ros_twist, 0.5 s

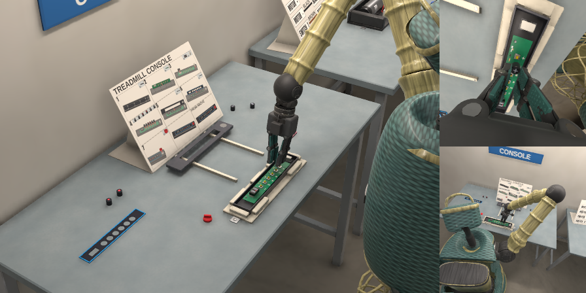R 495 -169 79, 4 20 -98, -98 21 1, 16. Base. Camera 136 1309 1171, 29 -77 -57, -94 -35 0

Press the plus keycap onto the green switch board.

twist: {linear: {x: -0.003, y: -0.021, z: -0.021}, angular: {x: -0.01, y: -0.01, z: 0.00}}
gripper: {position: 0.000}
cmd_vel: {linear: {x: 0.000, y: 0.000}, angular: {z: 0.000}}
